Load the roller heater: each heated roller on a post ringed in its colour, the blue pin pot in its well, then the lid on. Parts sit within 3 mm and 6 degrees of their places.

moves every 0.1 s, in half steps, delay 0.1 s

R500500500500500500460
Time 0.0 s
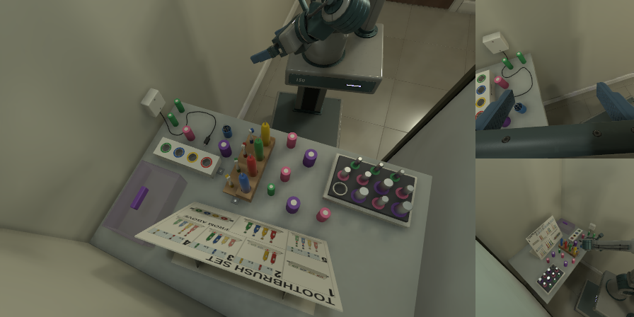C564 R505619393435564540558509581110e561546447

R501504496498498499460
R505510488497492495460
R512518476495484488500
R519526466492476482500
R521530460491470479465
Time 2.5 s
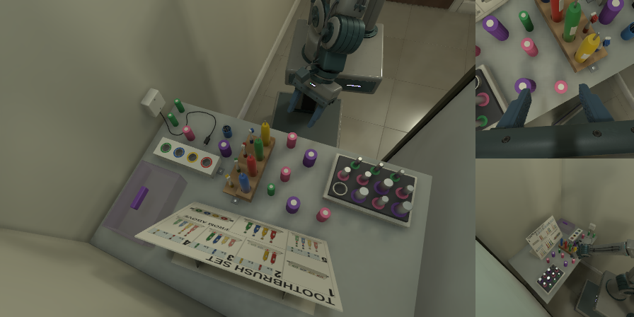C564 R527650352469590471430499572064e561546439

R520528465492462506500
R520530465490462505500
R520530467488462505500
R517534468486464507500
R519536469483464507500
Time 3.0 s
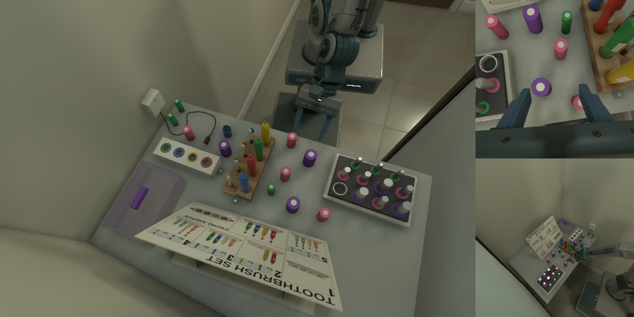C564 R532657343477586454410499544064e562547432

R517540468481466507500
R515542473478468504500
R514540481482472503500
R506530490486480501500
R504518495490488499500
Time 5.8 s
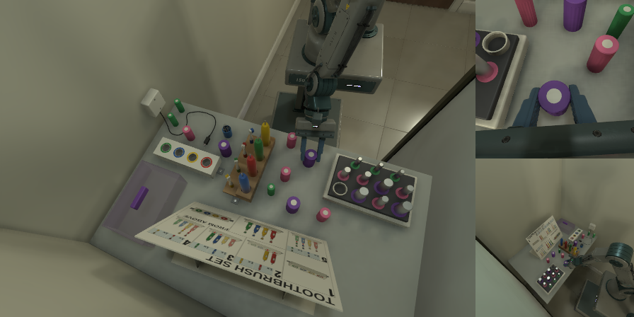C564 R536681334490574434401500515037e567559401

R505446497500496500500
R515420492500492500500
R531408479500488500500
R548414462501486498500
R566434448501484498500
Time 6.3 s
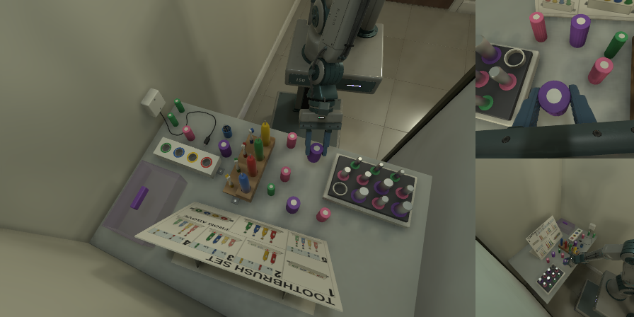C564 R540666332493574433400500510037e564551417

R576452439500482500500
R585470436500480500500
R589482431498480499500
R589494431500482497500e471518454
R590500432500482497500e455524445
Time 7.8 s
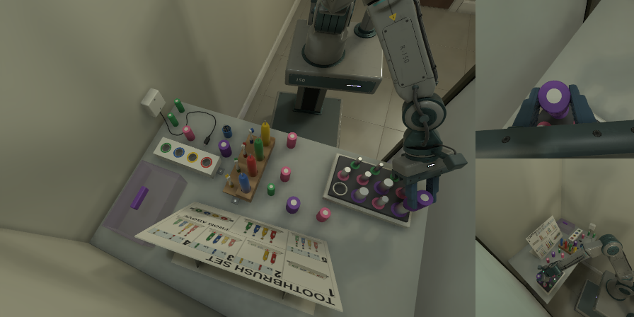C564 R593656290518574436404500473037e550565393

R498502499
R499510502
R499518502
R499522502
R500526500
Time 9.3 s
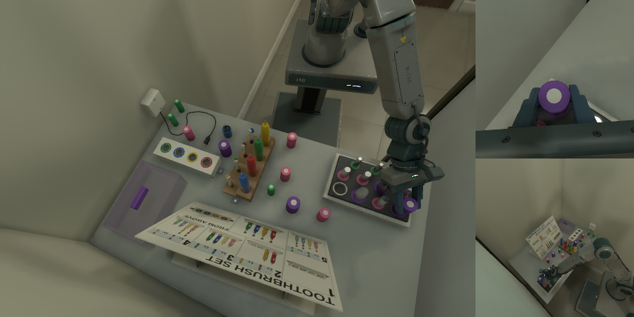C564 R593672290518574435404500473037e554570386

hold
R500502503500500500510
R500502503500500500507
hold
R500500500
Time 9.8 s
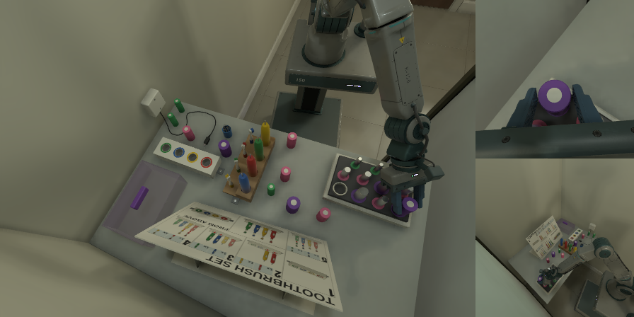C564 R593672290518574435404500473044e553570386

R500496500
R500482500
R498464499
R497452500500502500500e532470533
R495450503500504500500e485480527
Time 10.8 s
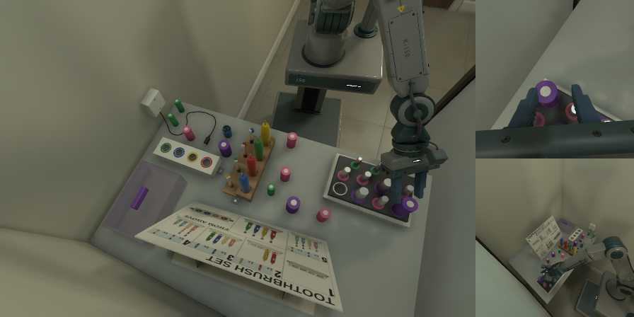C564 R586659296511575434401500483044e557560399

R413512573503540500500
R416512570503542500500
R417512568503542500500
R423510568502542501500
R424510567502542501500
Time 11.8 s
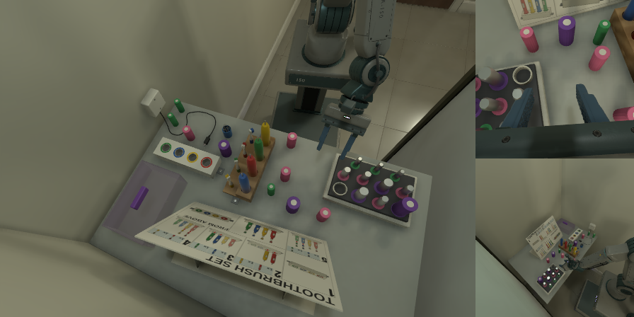C564 R545662331466576444415501552056e560550420

R414514579503538500500
R414520579502536501500
R436528561502528501500
R463534537500520500500
R484526515
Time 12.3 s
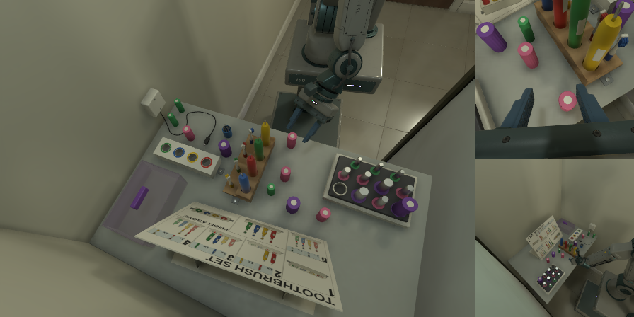C564 R524667350451576458436500576056e558549423

hold
hold
hold
hold
hold
R498510499
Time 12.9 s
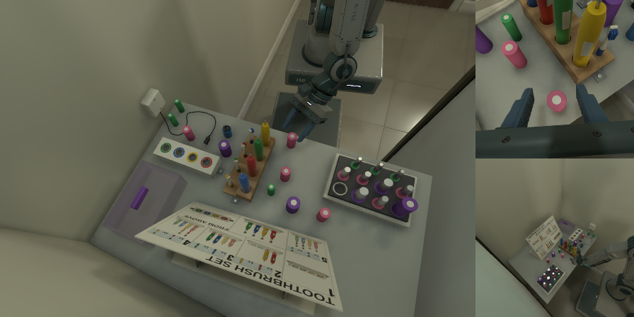C564 R522670352449576460439500579056e557550420

R497522500
R496538502
R497548500
R500544500501500498500
R500532500
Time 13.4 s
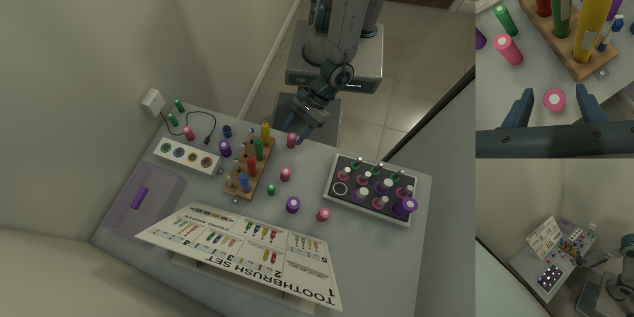C564 R522677352449576460439500579056e554553413

R500516503
hold
R500500500
hold
R498500499500500500463
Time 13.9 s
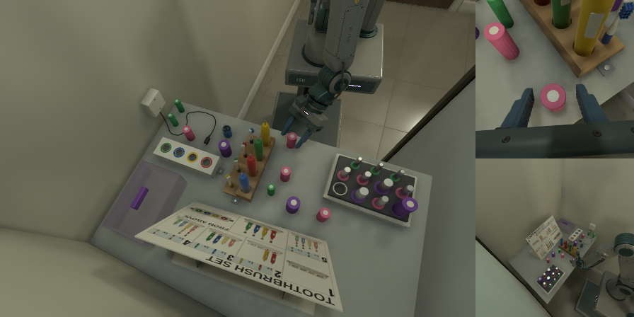C564 R522681352450577461439500579056e552555409

hold
hold
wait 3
R500496500
R500480500
R505458497500496500500
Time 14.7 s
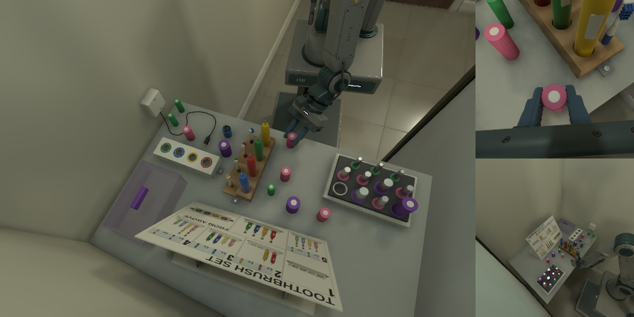C564 R522681352450577461439500579029e552555409

R524432484500486500500
R546416468499474502500
R569418451499466502500
R584434443500462500500
R592450437500460500500
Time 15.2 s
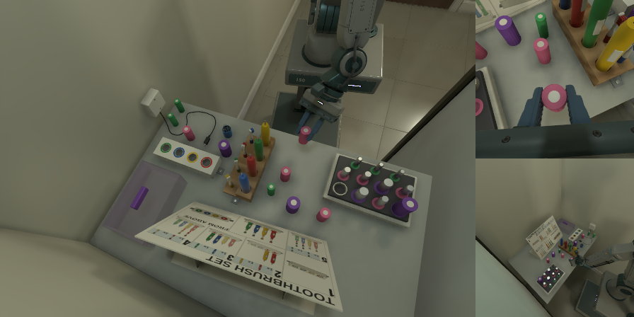C564 R532663345457576452425500566029e559549425

R593462435500458500500
R595470436498458499500
R593476438498458499500
R593480438500458500500
R592482439500458500500
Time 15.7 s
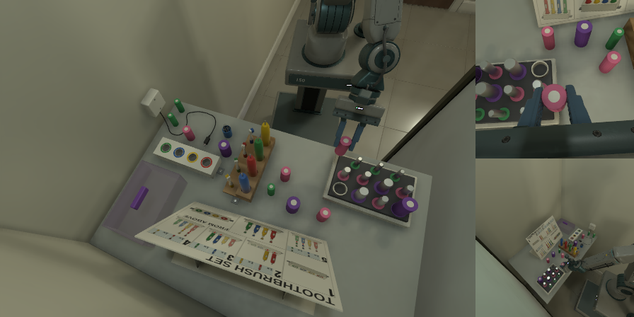C564 R556654329477576440406500535029e562548427

R595482439500458497500
R598482439498458499500
R600482436498458499500
R602488434498460499500
R599502437498464499500
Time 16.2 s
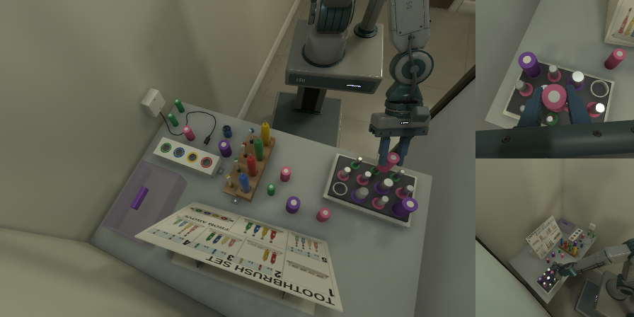C564 R582650313501577436400500499029e561551418

R591520444500468500500
R564534463500476500500
R533536481500486500500
R510524495498492499500
hold
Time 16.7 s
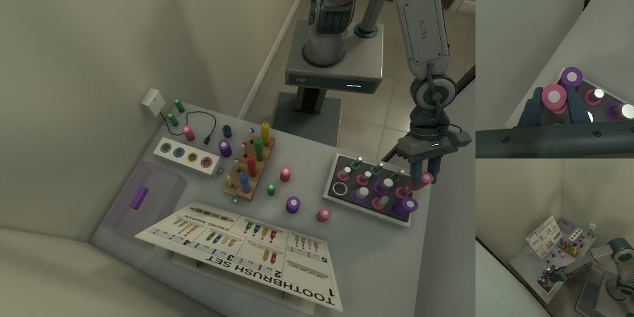C564 R598656302514577438403500477029e560558402

hold
hold
R500510500
R498518499
R500522500
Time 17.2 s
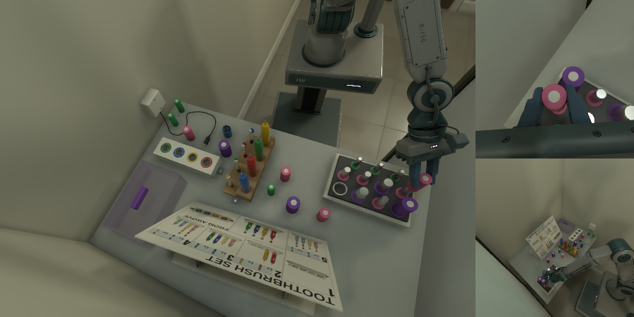C564 R598658302515577437403500477029e561558401

R500522500
R500528500
R500536500
R499542504502502501500e521512481
R499542504
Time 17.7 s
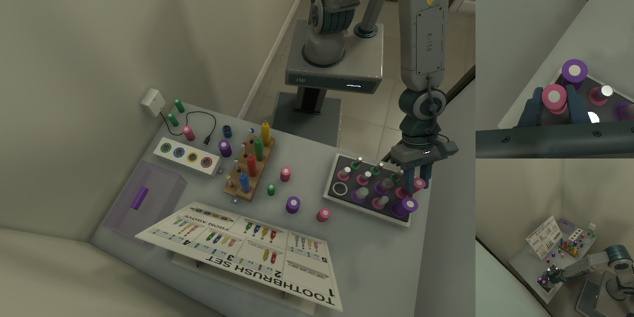C564 R598665302515577438403501476029e570560399

R499538502
R499528502
R500512503
hold
hold
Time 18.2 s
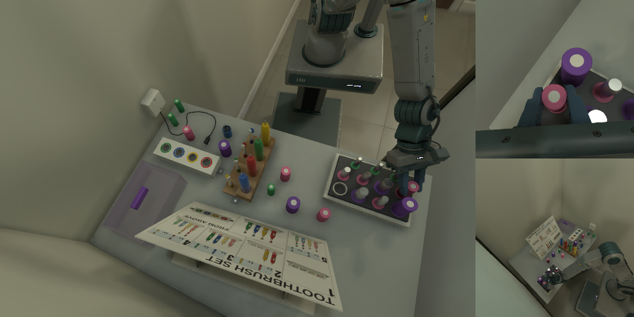C564 R598672302515577437403500477029e563564393

R500500500
hold
hold
hold
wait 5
R500500500500500500510
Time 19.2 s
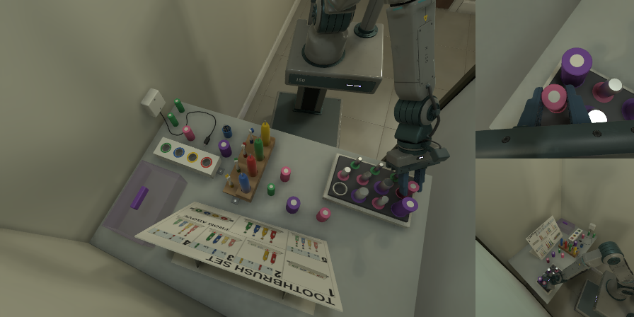C564 R598672302515577438403500477029e564564393

R499502502500500500507
hold
hold
R500490500
R500474500
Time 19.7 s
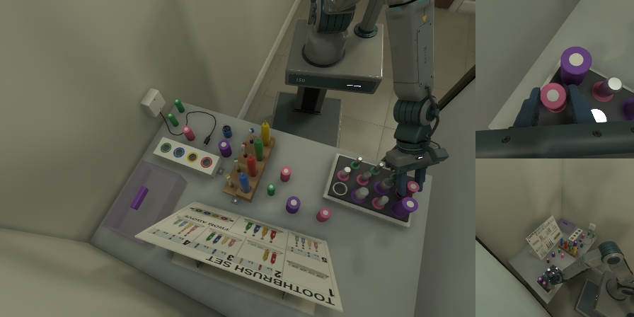C564 R598672302514577438403500477036e563564393

R498454499497500500500
R496438499493502499500
R485448503491504498500
R475468505490504496500
R468484504489504498500
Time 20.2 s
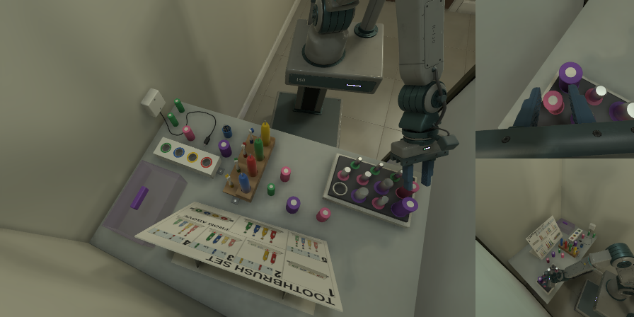C564 R596661303514574434402500479036e567558401

R466484502487506497500
R472486505487506497500
R451490508484508497500
R417498513481514497500
R391502522483522498500
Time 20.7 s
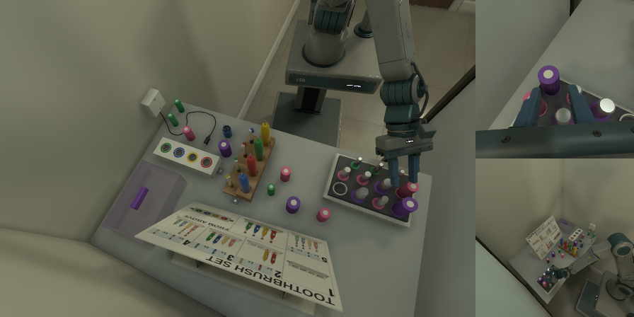C564 R586658304511565424401500485036e550558403

R383506526490524499500
R384510527500526500520
R381514527508526499500
R383514528513526500500
R384514530514526499500
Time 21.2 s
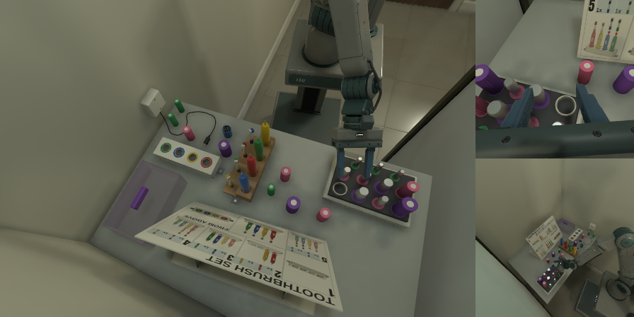C564 R556660311495562422400500507056e538558410

R384514530515526497500
R382514530514526496500
R386516531511524496500
R389522528508522499500
R409528522506516500500
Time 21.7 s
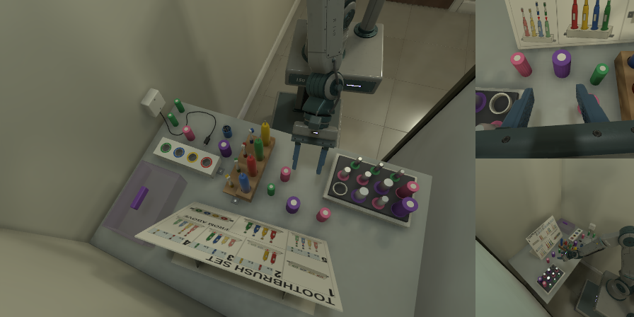C564 R526664319480571432404501528056e536556415

R443534514503510500500
R472526508500506500500
R492514503
hold
hold
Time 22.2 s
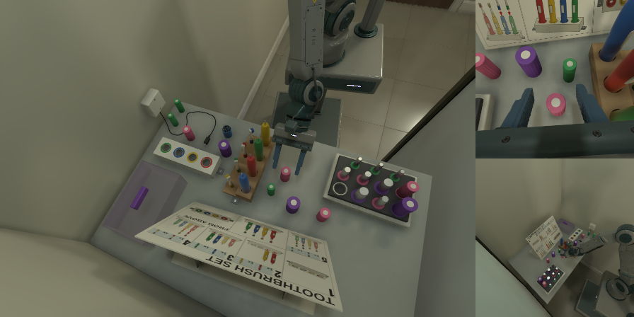C564 R515670321476572435406500535056e529559414

hold
R500510500
R498522499
R498540499
R498548499
R500544500
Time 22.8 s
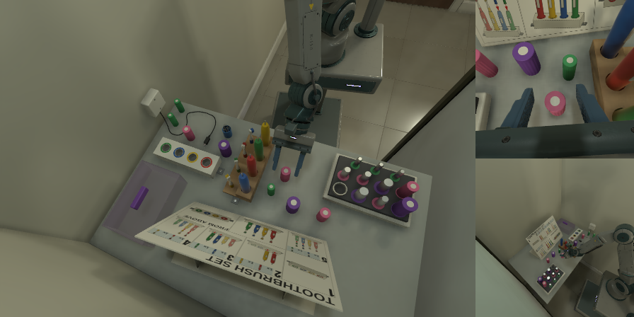C564 R515674321476572435406500535056e526562412

R500530500
R502514501
hold
R500500500
hold
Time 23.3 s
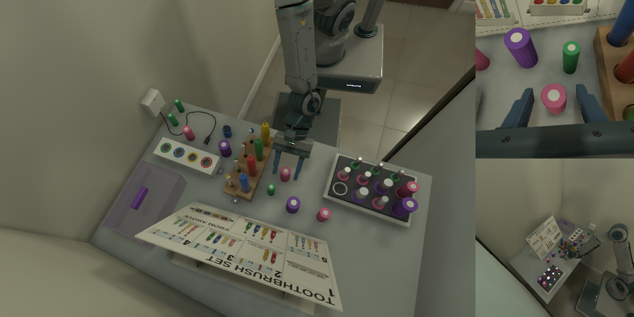C564 R515681321476572435406500535056e520566408

R500500500500500500463
hold
hold
R498500499
hold
hold
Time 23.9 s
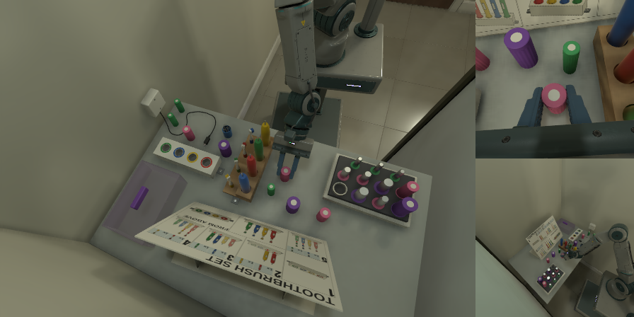C564 R515681321476572435406500535029e520566408

R502496501
R502480501
R504458498
R521432491500496500500
R544414483500494500500
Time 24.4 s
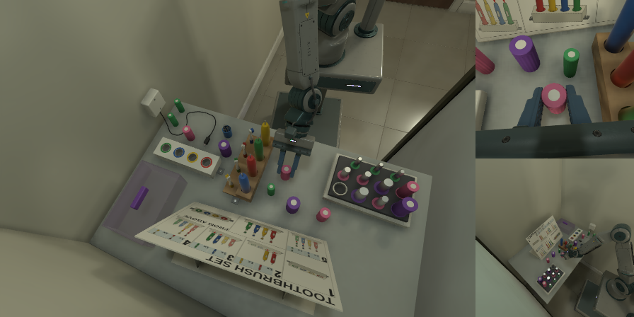C564 R516675321476572435406500535029e523564410

R573418471500492500500
R594434462500492500500
R603454457500490500500
R609466457500490500500
R610474455500490500500
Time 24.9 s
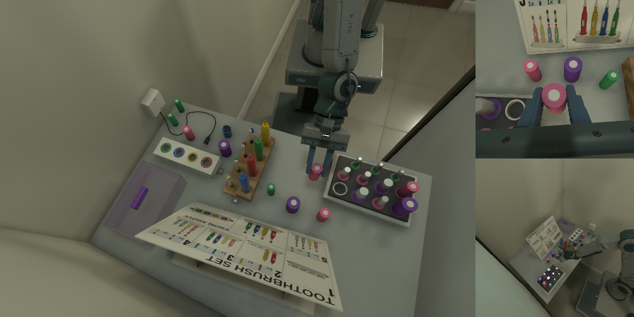C564 R537658312481572433404500528029e546554414

R613480455500490500500
R613484455500490500500
R612486456500490500500
R610490455500490500500
R603498460500492500500
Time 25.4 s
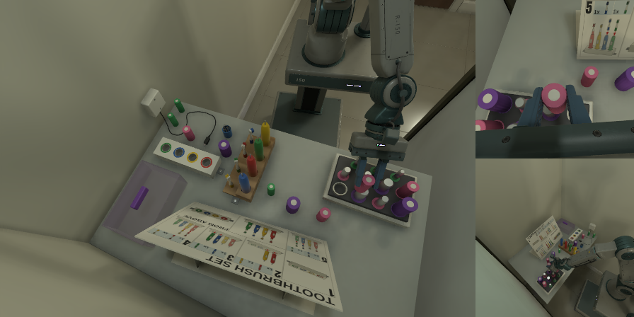C564 R565654301487572432402500519029e557555407

R576512470500494500500
R543522484
R515518495
R504506498
R500500500
